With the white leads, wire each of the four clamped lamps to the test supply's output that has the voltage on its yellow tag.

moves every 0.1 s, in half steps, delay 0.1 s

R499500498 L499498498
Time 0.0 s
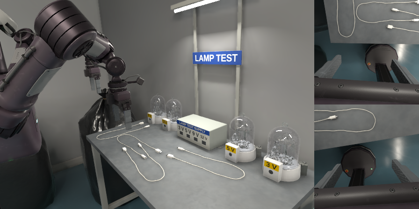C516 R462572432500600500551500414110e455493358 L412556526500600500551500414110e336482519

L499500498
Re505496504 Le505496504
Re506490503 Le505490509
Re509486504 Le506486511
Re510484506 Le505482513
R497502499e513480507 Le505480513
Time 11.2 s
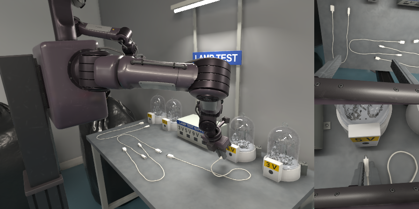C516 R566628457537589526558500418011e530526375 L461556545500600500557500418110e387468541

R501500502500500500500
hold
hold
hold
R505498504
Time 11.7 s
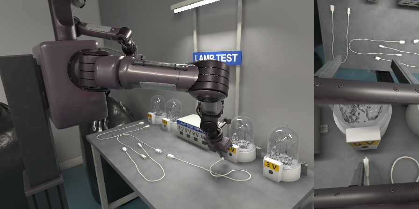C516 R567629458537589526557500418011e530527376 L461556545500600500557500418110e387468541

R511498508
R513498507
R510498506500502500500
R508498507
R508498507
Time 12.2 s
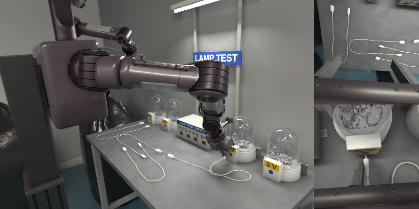C516 R570629460537589526557500418011e531527378 L461556545500600500557500418110e387468541

R510498506
R513496507
hold
hold
hold
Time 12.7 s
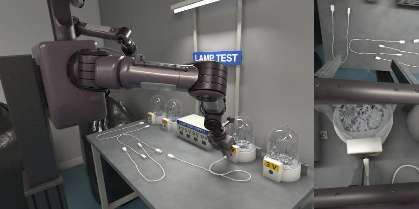C516 R571629461536590525557500418011e531527380 L461556545500600500557500418110e387468541

R516496509
R521496514
R526494516
R531494520e503496519
R534494522
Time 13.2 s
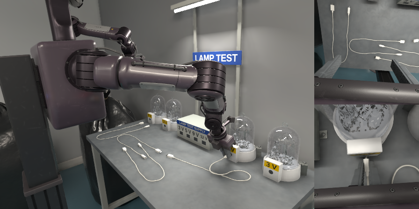C516 R571629461534591524557500418011e531527382 L460556545500600500557500418110e388468541

R541494526
R539494527
R542490528
R544490529
R539490527
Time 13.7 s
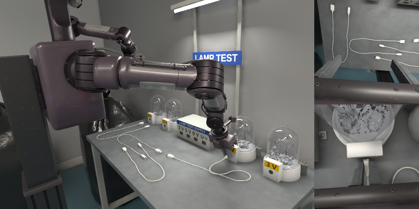C516 R572629461533592523558500418011e531527385 L460555544500600500557500418110e388468541

R521494514
R503496501
R499496498
R498496501
hold
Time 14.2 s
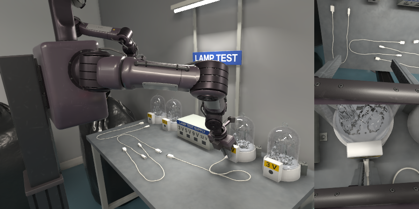C516 R572629461536590525557500418011e531527381 L461556545500600500557500418110e387468541

hold
R505492504
R507488505
R507488505
R507488505
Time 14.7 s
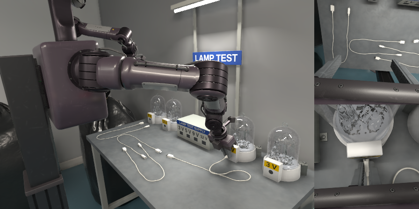C516 R572629461536590525557500418011e531527381 L461556545500600500557500418110e387468541

R508490507
R511492508
R515492510
R517492511505500497500
R520492512516500505500
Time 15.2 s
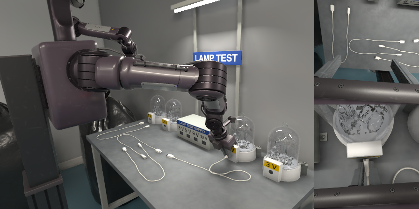C516 R572629461535590525557501418011e531528382 L461556545500600500557500418110e387468541

R520492512526502511500e496502475
R520492512521502505500
R520492512506502494500
R518494513479502477500
R518494513461502464500
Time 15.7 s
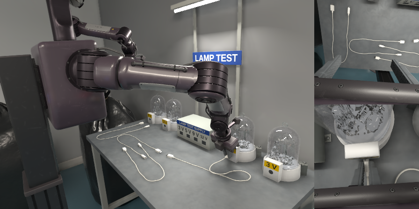C516 R572629462530590531557509419011e530528378 L461556545500600500557500418110e387468541

R518492513473500471500
R518492513499500489500
R518494513529500512500e498496467
R518494513550500526500
R520492512538502516500
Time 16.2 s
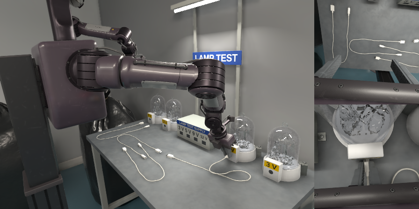C516 R573629462530590530557508419011e531527380 L460556545500600500557500418110e387468541

R520492512512502498500
R518494513481502476500
R518494513463502463500
R519492515484502479500
R519492515517500502500
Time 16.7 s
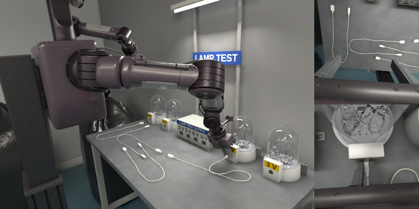C516 R573629462539590517557491418011e532527386 L461556545500600500557500418110e388468541

R520492512521500505500
R519492510512500498500
R507494505
R497496499e499496485
R495498496e500494491
